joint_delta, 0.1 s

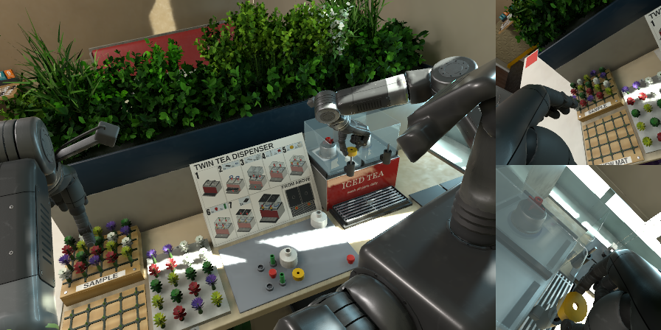R joints 112 33 -118 86 86 -106 142, 504 -298 1061, 0 -3 -100, -10 -99 3, 18, tips 15 24 124, 16 68 125, 6 45 63, -10 42 56, -22 42 51. L joints 10 113 21 94 110 -81 12, 378 464 1313, 0 0 -100, -100 0 0, 96, tips 15 12 123, 21 -106 124, 4 -106 125, -13 -107 122, -28 -104 102. Torso joints 344. Base. Camera -143 393 1670, 74 -36 -56, -51 -85 -13

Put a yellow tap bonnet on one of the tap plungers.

R498502500505499501504485t502518495i502482495m500500500r499499501l500500500 B500500500
